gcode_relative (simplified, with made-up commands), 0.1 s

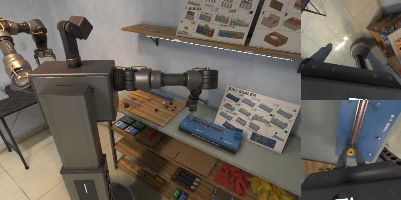R 244 -644 86, 0 0 -100, -98 20 0, 25. L 534 380 358, 0 0 -100, 0 -100 0, 110. Base. Camera -819 -331 864, 86 -2 -52, -3 -100 -1

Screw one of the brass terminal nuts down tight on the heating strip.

T1 G91 G1 X0.4 Y-0.3 Z-0.1 A0.0 B0.0 C-6.5 S18.5
